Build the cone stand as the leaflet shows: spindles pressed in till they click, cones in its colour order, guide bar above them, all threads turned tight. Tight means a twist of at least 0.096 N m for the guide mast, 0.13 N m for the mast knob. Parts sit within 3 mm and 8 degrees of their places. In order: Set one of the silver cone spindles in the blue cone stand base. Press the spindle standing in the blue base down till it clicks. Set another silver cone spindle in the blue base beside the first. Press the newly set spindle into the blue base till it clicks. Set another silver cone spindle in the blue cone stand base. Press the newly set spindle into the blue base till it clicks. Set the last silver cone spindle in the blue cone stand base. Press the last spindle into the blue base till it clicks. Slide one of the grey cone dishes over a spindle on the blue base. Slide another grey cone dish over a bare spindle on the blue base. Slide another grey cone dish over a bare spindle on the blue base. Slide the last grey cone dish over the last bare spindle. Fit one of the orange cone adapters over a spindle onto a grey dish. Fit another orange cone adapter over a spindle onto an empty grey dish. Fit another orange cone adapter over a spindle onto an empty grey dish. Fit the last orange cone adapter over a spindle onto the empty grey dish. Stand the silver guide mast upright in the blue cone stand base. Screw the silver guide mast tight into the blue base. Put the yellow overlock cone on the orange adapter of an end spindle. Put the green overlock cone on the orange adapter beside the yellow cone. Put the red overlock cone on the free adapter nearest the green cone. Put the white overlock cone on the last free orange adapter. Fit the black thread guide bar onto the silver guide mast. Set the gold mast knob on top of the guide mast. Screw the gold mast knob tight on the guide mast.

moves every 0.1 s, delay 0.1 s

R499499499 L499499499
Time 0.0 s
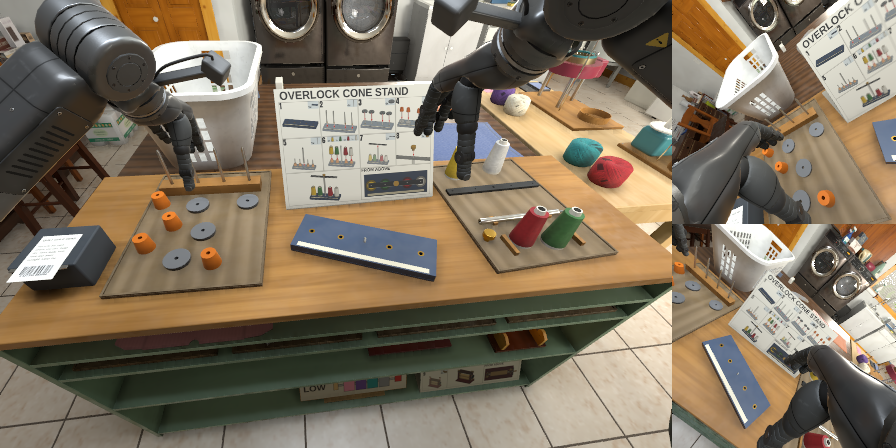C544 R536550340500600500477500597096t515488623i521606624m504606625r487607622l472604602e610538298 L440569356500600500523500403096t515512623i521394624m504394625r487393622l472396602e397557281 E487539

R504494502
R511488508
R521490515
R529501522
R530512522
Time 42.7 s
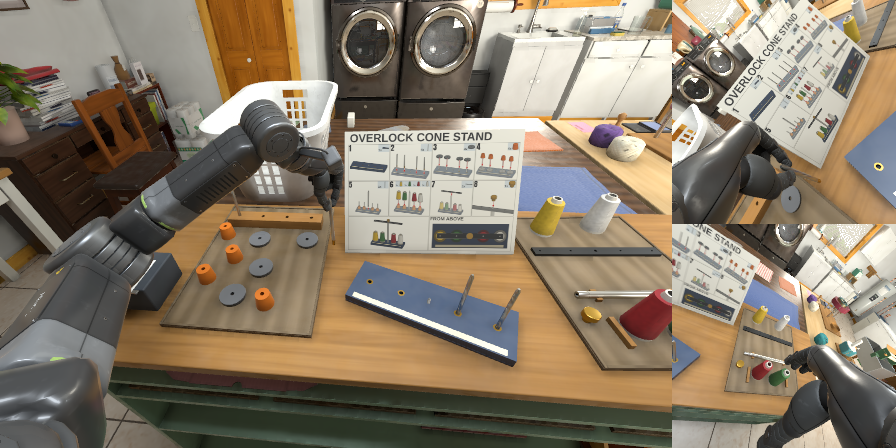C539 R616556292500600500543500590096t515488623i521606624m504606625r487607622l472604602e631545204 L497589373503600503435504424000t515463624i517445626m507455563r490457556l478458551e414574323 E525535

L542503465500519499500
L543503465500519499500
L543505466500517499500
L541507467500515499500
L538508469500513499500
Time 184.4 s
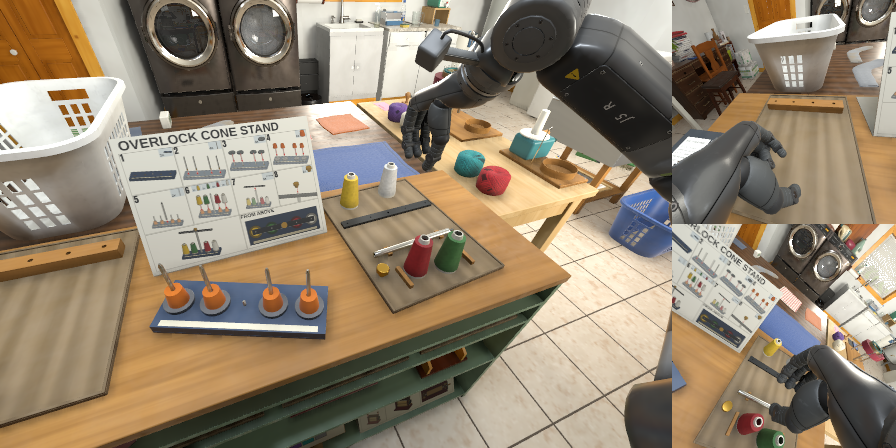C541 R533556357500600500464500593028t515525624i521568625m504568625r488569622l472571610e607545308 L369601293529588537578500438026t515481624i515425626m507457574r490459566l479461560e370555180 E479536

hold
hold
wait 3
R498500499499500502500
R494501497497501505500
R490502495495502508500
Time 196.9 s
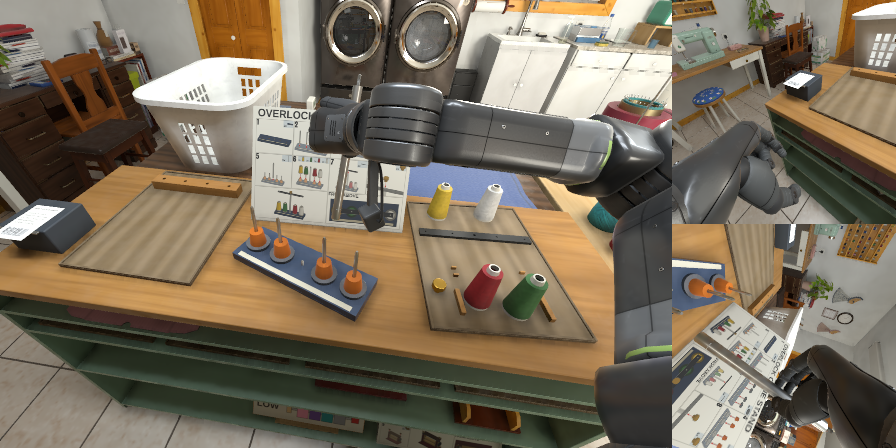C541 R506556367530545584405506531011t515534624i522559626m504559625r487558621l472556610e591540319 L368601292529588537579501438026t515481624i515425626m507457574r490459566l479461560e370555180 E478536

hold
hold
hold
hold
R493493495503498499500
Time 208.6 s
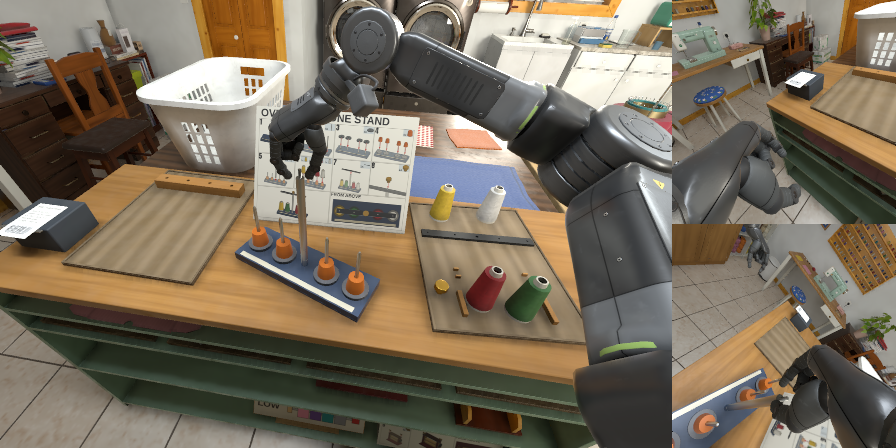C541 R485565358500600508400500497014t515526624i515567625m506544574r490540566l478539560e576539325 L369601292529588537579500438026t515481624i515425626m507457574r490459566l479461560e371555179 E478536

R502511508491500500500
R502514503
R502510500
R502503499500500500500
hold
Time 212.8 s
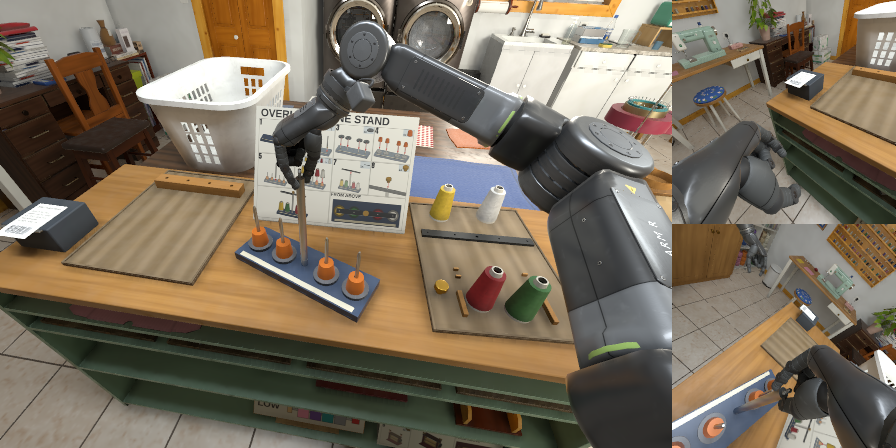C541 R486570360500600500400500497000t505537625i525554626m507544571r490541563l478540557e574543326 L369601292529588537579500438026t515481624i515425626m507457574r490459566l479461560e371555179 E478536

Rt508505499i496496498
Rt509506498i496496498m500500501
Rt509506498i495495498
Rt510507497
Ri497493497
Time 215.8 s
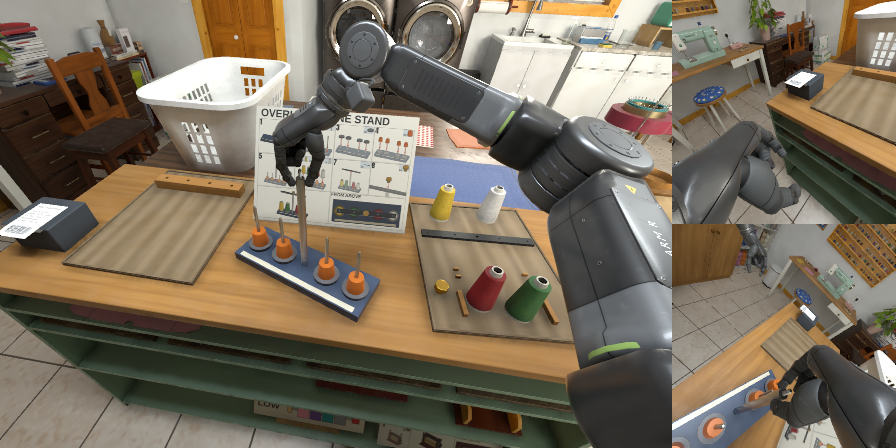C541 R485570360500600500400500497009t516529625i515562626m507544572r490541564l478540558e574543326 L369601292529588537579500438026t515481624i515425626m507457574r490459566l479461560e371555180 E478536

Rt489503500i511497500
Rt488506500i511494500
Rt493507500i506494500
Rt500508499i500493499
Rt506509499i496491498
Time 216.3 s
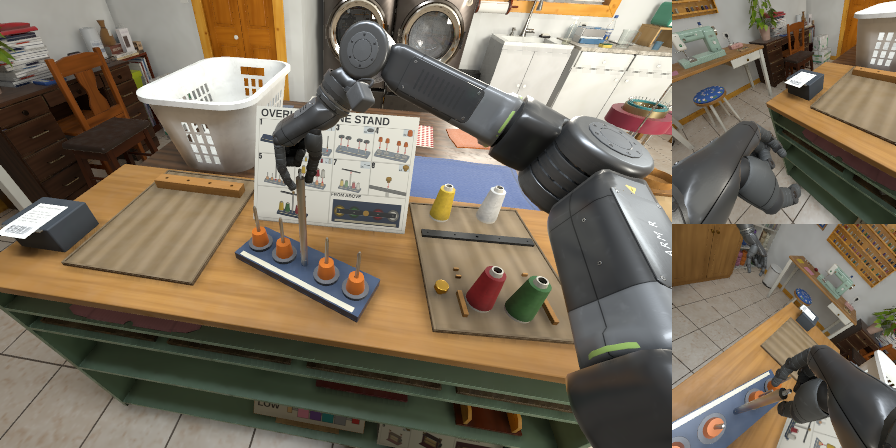C541 R486570360500600500400500497001t503535625i528557626m507544572r490541564l478540558e574543326 L369601292529588537579500438026t515481624i515425626m507457574r490459566l479461560e371555179 E478536

Rt507508499i495491498
Rt507505500i496495499
Rt508505499i497496498
Ri497496498
Rt509505498i496496497
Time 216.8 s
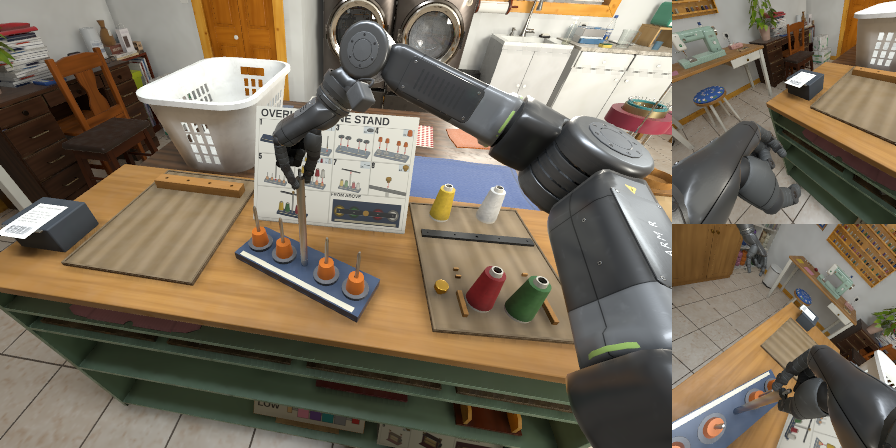C541 R486570360500600500400500497000t505536625i524554626m507544572r490541564l478540558e574543326 L369601292529588537579500438026t515481624i515425626m507457574r490459566l479461560e371555180 E478536

Rt510506498
Ri496495498
Rt509508498i496494498
Rt508508498
Rt507509497
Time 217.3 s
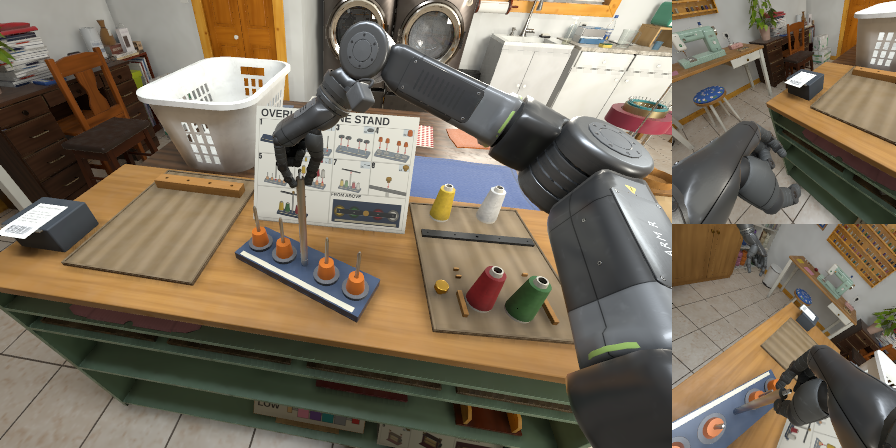C541 R485570360500600500400500497004t512533625i517558626m507544572r490541564l478540558e574543326 L369601292529588537579500438026t515481624i515425626m507457574r490459566l479461560e371555179 E478536

Rt503499500i499502500
Rt502496500i499505500
Rt500496500
Rt496498500i504503500
Rt490501500i509499500
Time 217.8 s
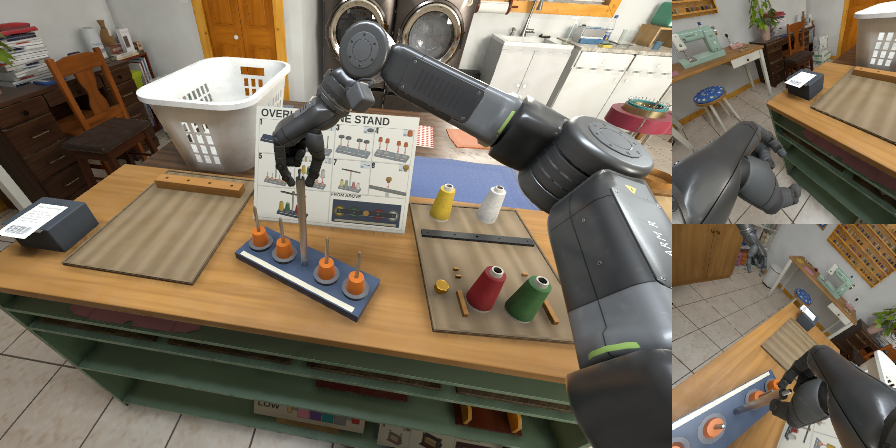C541 R485570360500600500400500497010t516529625i516563626m507544572r490541564l478540558e574543326 L369601292529588537579500438026t515481624i515425626m507457574r490459566l479461560e371555180 E478536

Rt487505500i511495500
Rt490507499i508494499
Rt498507499i503493499
Rt504508499i497492498
Rt507509499i495491498
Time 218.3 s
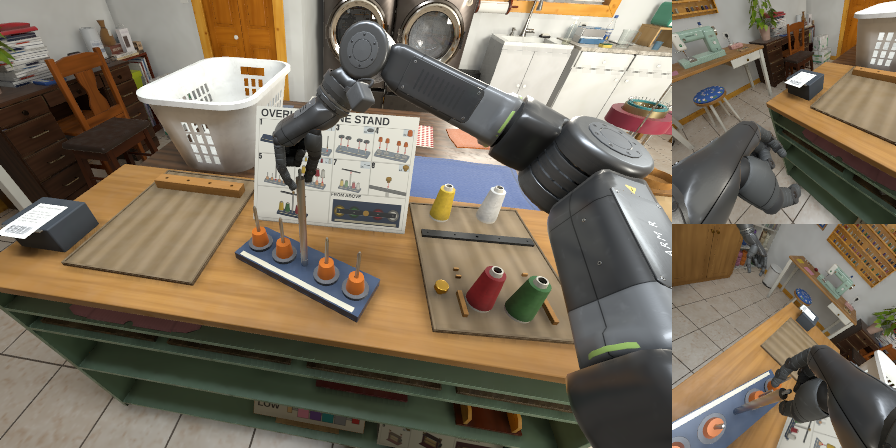C541 R485570360500600500400500497000t503536624i528556625m507544572r490541564l478540558e574543326 L369601292529588537579500438026t515481624i515425626m507457574r490459566l479461560e371555179 E478536

Rt508506500i496495499
hold
Rt508505499i497496498
Rt508505499
Rt509505498i496496498
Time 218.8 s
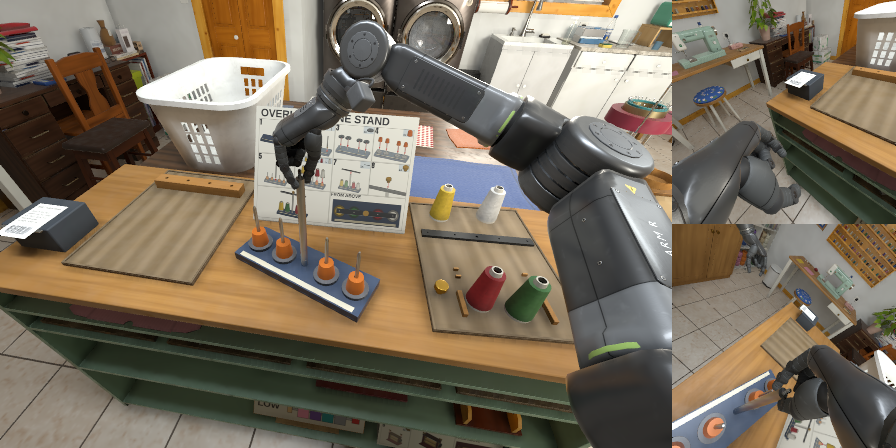C541 R486570360500600500400500497000t506536625i523555626m507544572r490541564l478540558e574543326 L369601292529588537579500438026t515481624i515425626m507457574r490459566l479461560e371555179 E478536

Rt509506498i495495498
Rt510507498
Rt509508498i497494498
hold
Rt504500500i498501500
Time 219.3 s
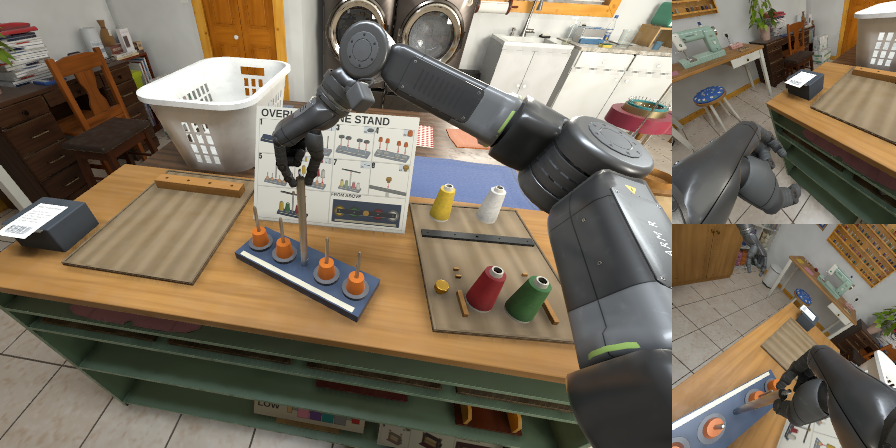C541 R485570360500600500400500497004t513532625i517558626m507544572r490541564l478540558e574543326 L369601292529588537579500438026t515481624i515425626m507457574r490459566l479461560e371555179 E478536

Rt503497500i499504500
Rt502496500i499505500
Rt498497499i502503499
Rt492500500i507501500
Rt488504500i511497500
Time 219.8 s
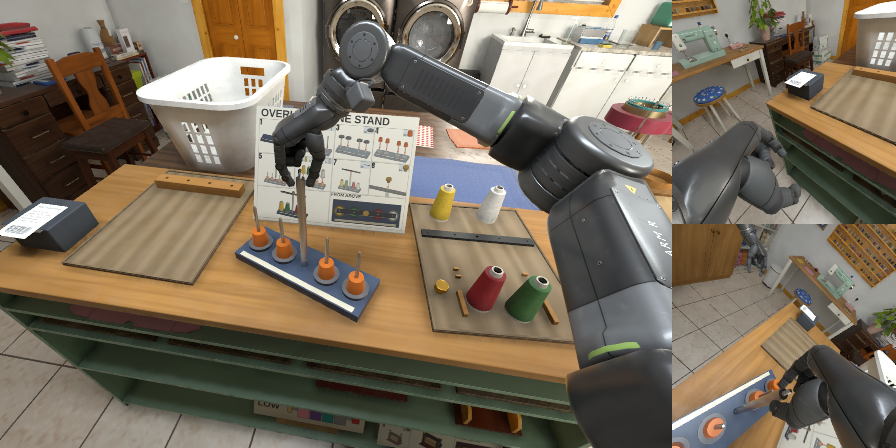C541 R485570360500600500400500497010t514528625i517563625m507544572r490541564l478540558e574543326 L369601292529588537579500438026t515481624i515425626m507457574r490459566l479461560e371555179 E478536

Rt488506500i510494500
Rt495507499i505493499
Rt502508499i499493499
Rt507509499i496492498
Rt507508499i495492498
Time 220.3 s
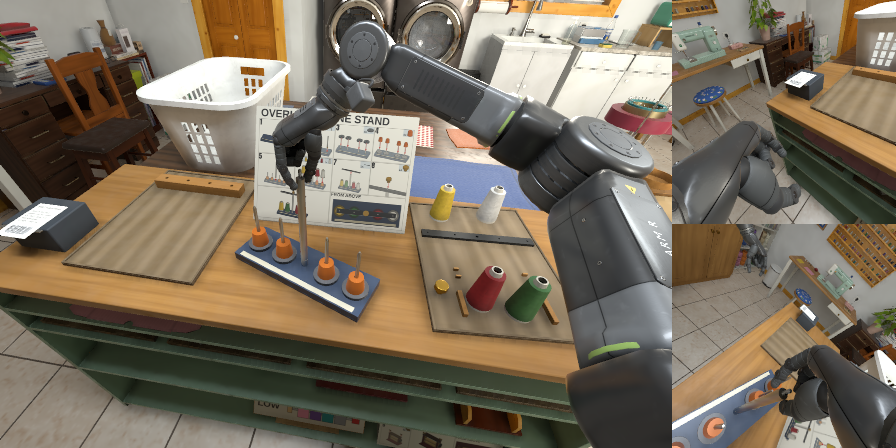C541 R486570360500600500400500497000t504536625i527554625m507544572r490541564l478540558e574543326 L369601292529588537579500438026t515481624i515425626m507457574r490459566l479461560e371555179 E478536

Rt508505500i497495499
Ri497496499
R501500499t508505499i496496498
Rt509505498
Rt510506498i496496497
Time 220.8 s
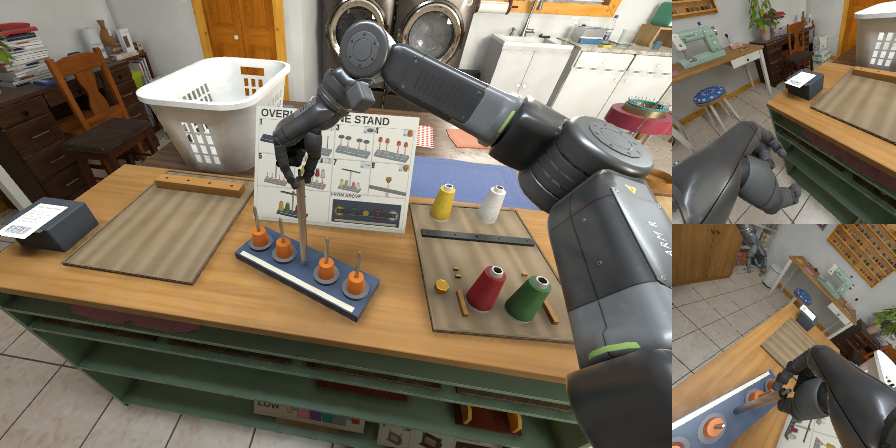C541 R486570360500600500400500497000t506535625i523555626m507544572r490541564l478540558e574543326 L369601292529588537579500438026t515481624i515425626m507457574r490459566l479461560e371555180 E478536

Rt510507498i496495498
Rt510508498i496494498
hold
hold
Rt503498500i499502500
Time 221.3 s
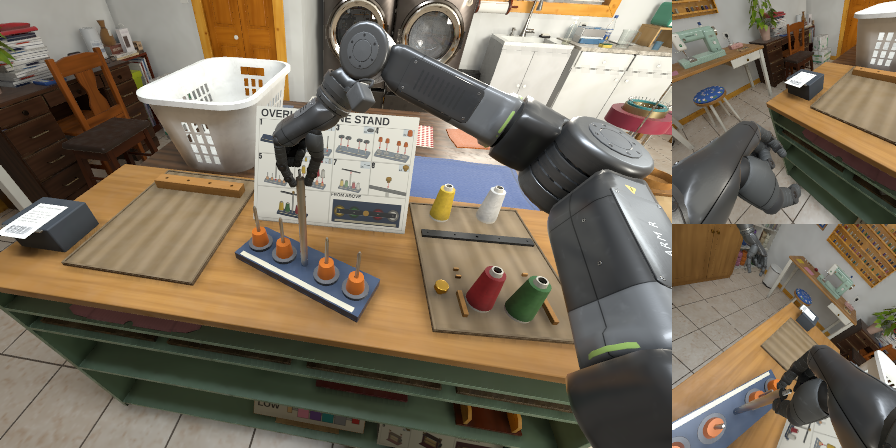C541 R486570360500600500400500497004t514533625i516559626m507544572r490541564l478540558e574543326 L369601292529588537579500438026t515481624i515425626m507457574r490459566l479461560e371555180 E478536

Rt502495500i499505500
Rt500496500i500505500
Rt495498500i505502500
Rt489502500i509498500
Rt487505500i511495500
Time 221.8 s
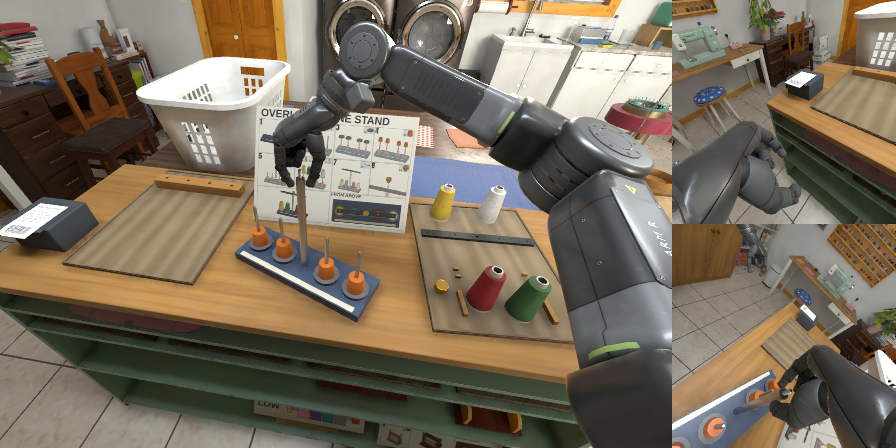C541 R486571360500600500400500497010t513528625i519563626m507544572r490541564l478540558e574543326 L369601292529588537579500438026t515481624i515425626m507457574r490459566l479461560e371555179 E478536

Rt492507499i508494499
Rt499508499i502493499
Rt505509499i496492498
Rt507509499i494491498
Rt508505500i497495499
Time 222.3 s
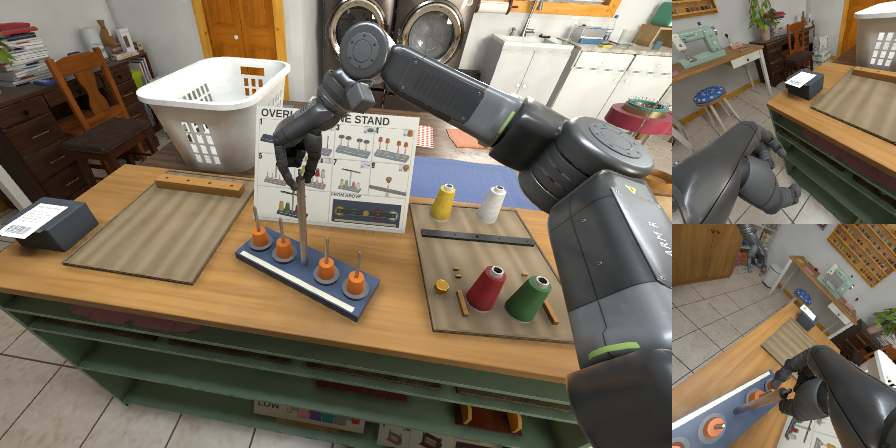C541 R486571360500600500400500497000t504537625i525554625m507544572r490541564l478540558e574543326 L369601292529588537579500438026t515481624i515425626m507457574r490459566l479461560e371555179 E478536

Ri498496499
Rt508505499i497496498
Rt508505499i496496498
Rt509505498i495496497
Rt510506498
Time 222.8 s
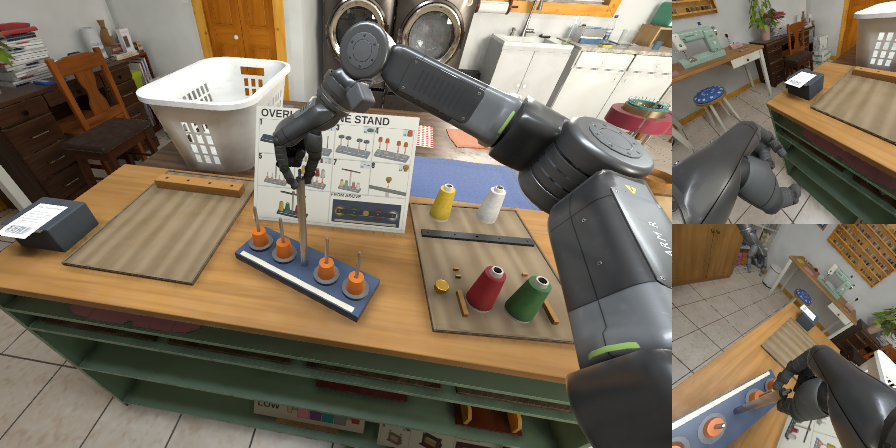C541 R486571360500600500400500497000t507535625i522556626m507544572r490541564l478540558e574543326 L369601292529588537579500438026t515481624i515425626m507457574r490459566l479461560e371555179 E478536

Ri496494498
Rt508508497
Rt507509497
Rt503500500i499501500
Rt502496500i499504500
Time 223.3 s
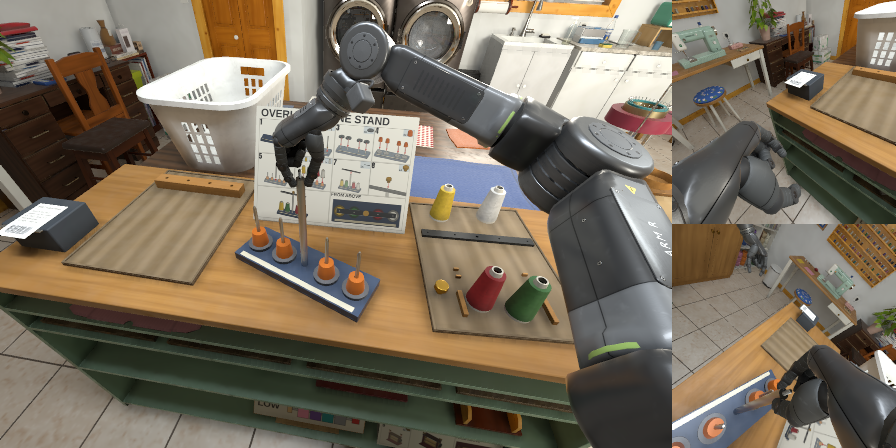C541 R486571360500600500400500497004t515533625i516559626m507544572r490541564l478540558e574543326 L369601292529588537579500438026t515481624i515425626m507457574r490459566l479461560e371555180 E478536

Ri499505500
Rt497497500i503503500
Rt491500500i508500500
Rt487504500i511496500
Rt489506500i510494500
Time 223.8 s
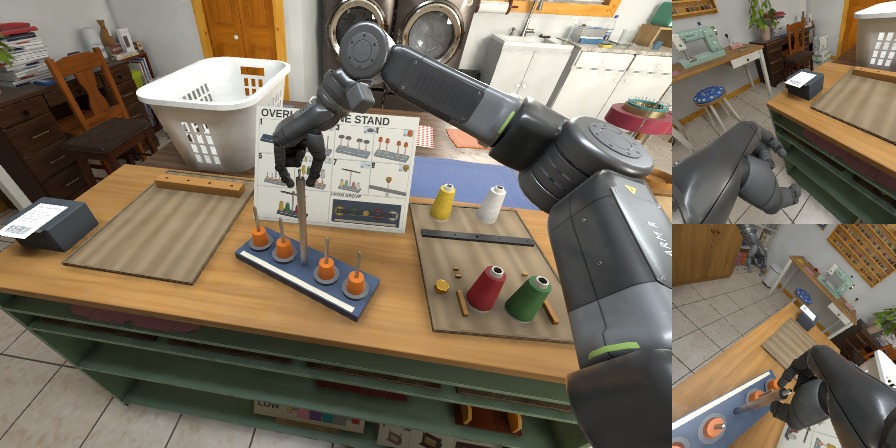C541 R486571360500600500400500497009t510529625i521562626m507544572r490541564l478540558e574543326 L369601292529588537579500438026t515481624i515425626m507457574r490459566l479461560e371555179 E478536

Rt496507500i504494499
Rt503508499i498492498
Rt507509499i495491498
Rt508506500i496494499
Ri497496499
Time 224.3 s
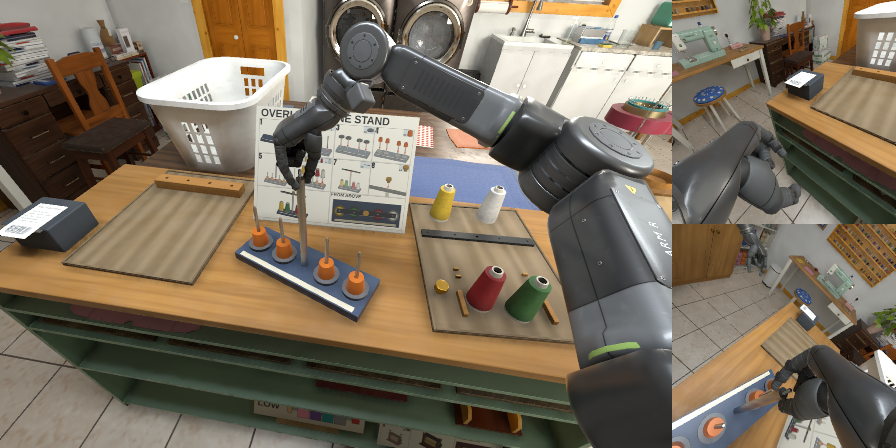C541 R486571360500600500400500497000t505537625i525553625m507544572r490541564l478540558e574543326 L369601292529588537579500438026t515481624i515425626m507457574r490459566l479461560e371555179 E478536

Rt508505499i497496498
Ri496496498
Rt509505498i496496498
Rt509506498i496495498
Rt509507497i496495497
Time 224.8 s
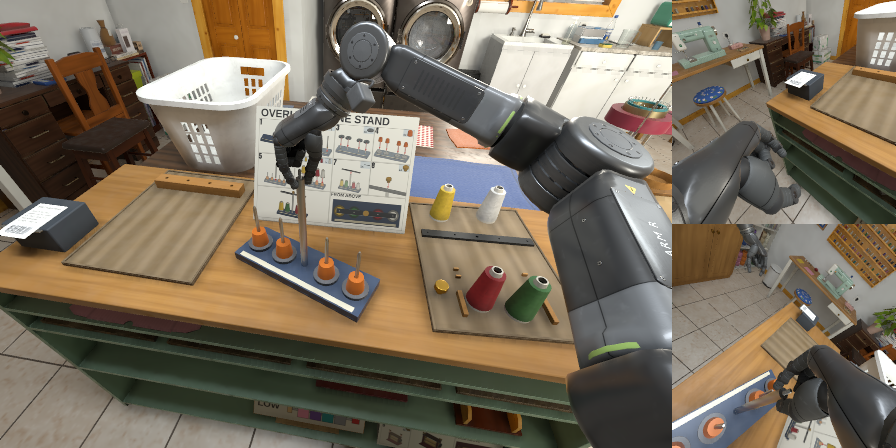C541 R486571360500600500400500497002t508534625i521556626m507544572r490541564l478540558e574543326 L369601292529588537579500438026t515481624i515425626m507457574r490459566l479461560e371555179 E478536

Rt508508497i496494497
Rt508509498
Rt504500500i499501500
Rt502498500i499503500
Rt501496500i499505500
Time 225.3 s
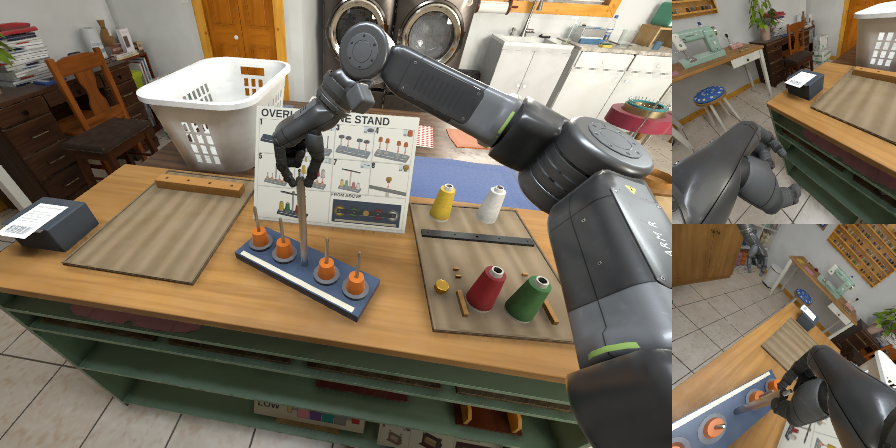C541 R485571360500600500400500497005t516532625i516559626m507544572r490541564l478540558e574543326 L369601292529588537579500438026t515481624i515425626m507457574r490459566l479461560e371555180 E478536

Rt498497500i501504500
Rt493499500i506501500
Rt488503500i510497500
Rt488506500i511494500
Rt493507500i506494500
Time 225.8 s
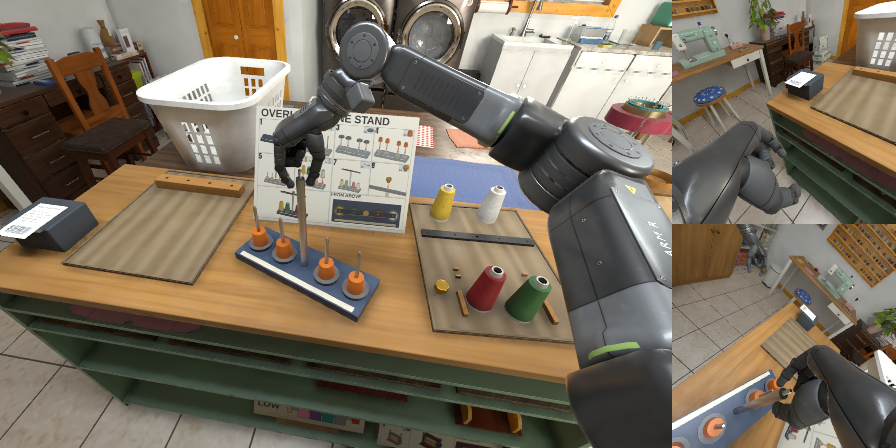C541 R486571360500600500400500497008t507530625i524561626m507544572r490541564l478540558e574543326 L369601292529588537579500438026t515481624i515425626m507457574r490459566l479461560e371555179 E478536

Rt500507499i500493499
Rt506509499i496492498
Rt507508499i495491498
Rt508505500i497495499
Ri497496498
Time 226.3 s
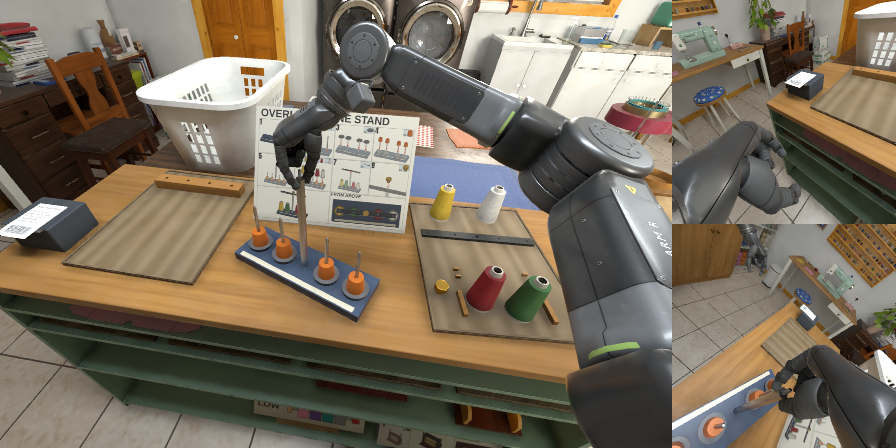C541 R486571360500600500400500497000t504537625i525553626m507544572r490541564l478540558e574543326 L369601292529588537579500438026t515481624i515425626m507457574r490459566l479461560e371555179 E478536

Rt509505499i497496498
Rt509505498i496496498
Rt510505498i496496498
Rt510506498i496495498
Rt509508498i496494498
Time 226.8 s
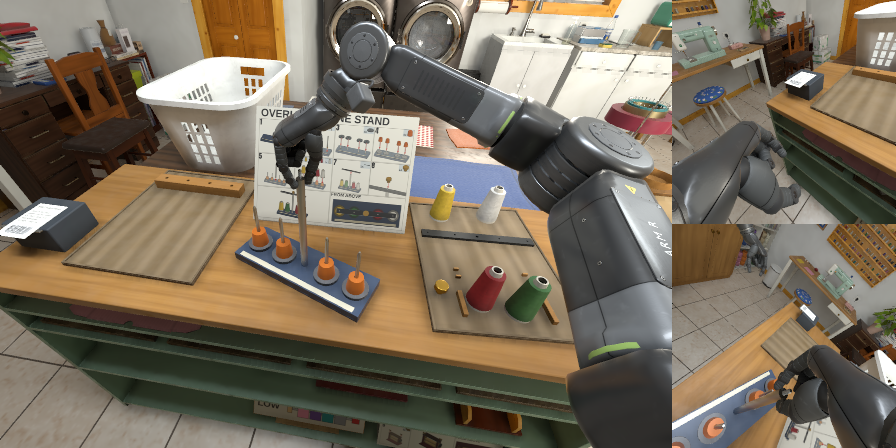C541 R486571360500600500400500497002t509533625i520557626m507544572r490541564l478540558e574543326 L369601292529588537579500438026t515481624i515425626m507457574r490459566l479461560e371555179 E478536

Rt508509498
hold
Rt503499500i499502500
Rt502496499i499505499
Rt501496499
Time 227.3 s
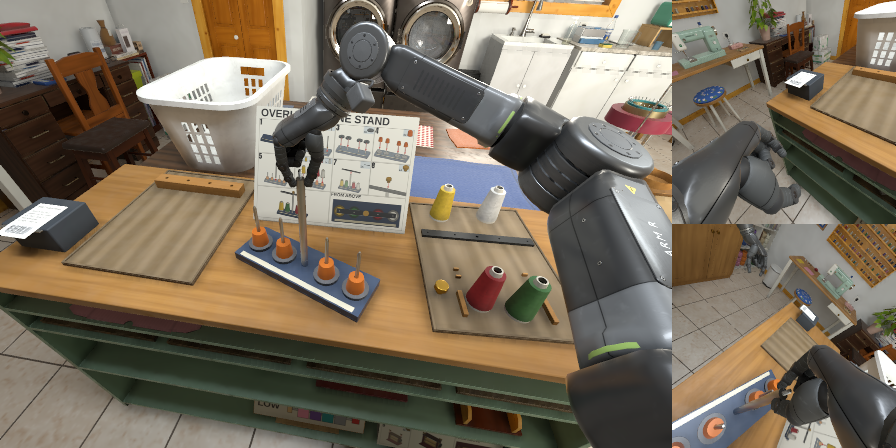C541 R486571360500600500400500497006t515531625i516560626m507544572r490541564l478540558e574543326 L369601292529588537579500438026t515481624i515425626m507457574r490459566l479461560e371555179 E478536

Rt496497500i504503500
Rt490501500i509499500
Rt487505500i511495500
Rt490507500i508493500
Rt497507500i502494500
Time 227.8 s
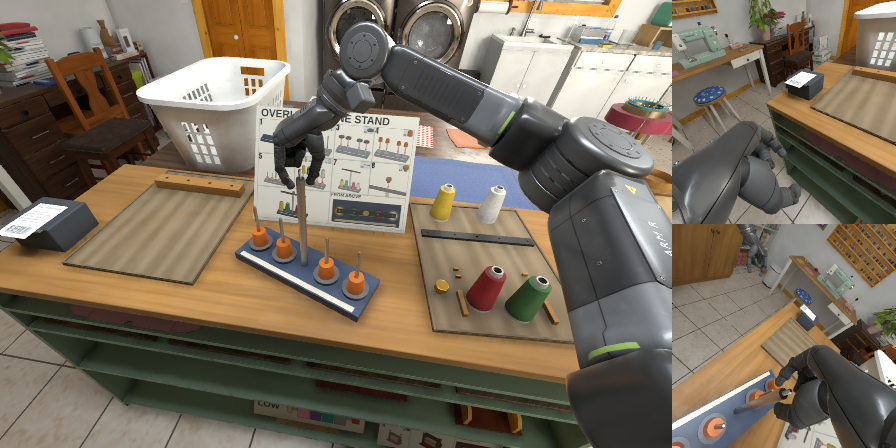C541 R486571360500600500400500497006t504531625i526560626m507544572r490541564l478540558e574543326 L369601292529588537579500438026t515481624i515425626m507457574r490459566l479461560e371555179 E478536

Rt504508500i497492499
Rt508509499i496491498
Rt508506499i496494498
Ri497496498
Rt508504499i497496498
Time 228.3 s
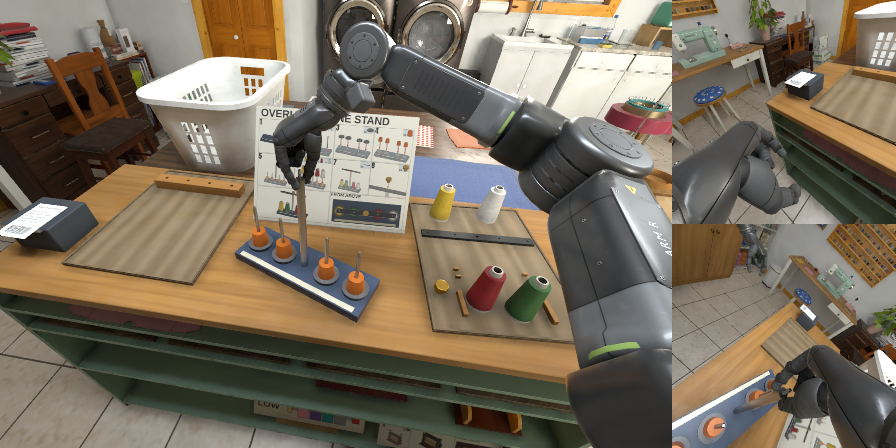C541 R486571360500600500400500497000t505537625i525554626m507544572r490541564l478540558e574543326 L369601292529588537579500438026t515481624i515425626m507457574r490459566l479461560e371555179 E478536

Rt509505499i497496498
Ri496496498
Rt509506498i495495498
R501499499t509507498
Rt509508497i497493497
